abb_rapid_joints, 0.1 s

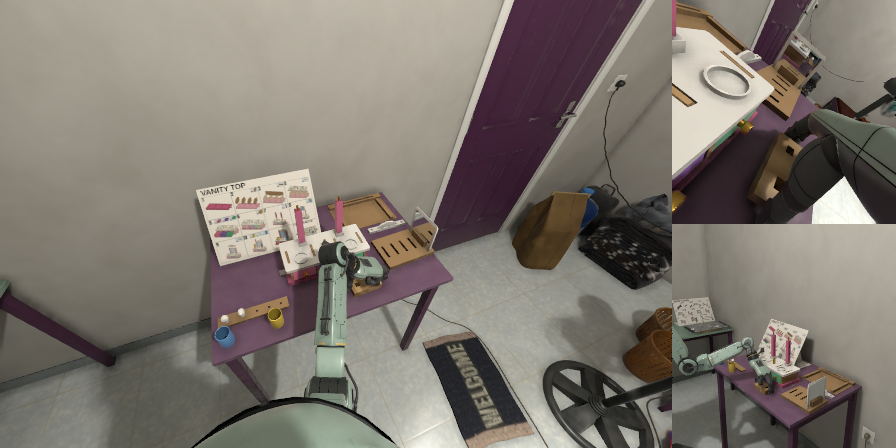R joints 25 18 94 -34 -94 58, 541 -334 21, -2 -1 -100, -1 -100 1, 115, tips 19 -12 148, 31 126 149, 8 124 150, -13 51 71. Torso joints 580. Base. Head -23 43. Camera 106 -33 805, 67 -29 -69, -40 -92 0
MoveAbsJ [25.0,18.1,93.5,-34.2,-94.1,57.5], vmax, fine, tool0;
g_MoveTo 115.2;
Set_thumb [18.7,-11.8,147.7];
Set_index [30.7,125.9,149.0];
Set_middle [8.4,124.1,150.4];
Set_ring [-13.3,50.9,70.8];
Set_torso [580.0];
Set_base [0.0,0.0,0.0];
Set_head [-23.4,43.5];

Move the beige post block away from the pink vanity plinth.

Set_thumb [18.9,-12.6,147.1];
Set_index [30.4,124.5,149.5];
Set_middle [8.3,124.5,150.4];
Set_ring [-13.3,48.9,75.8];
Set_head [-23.4,43.6];
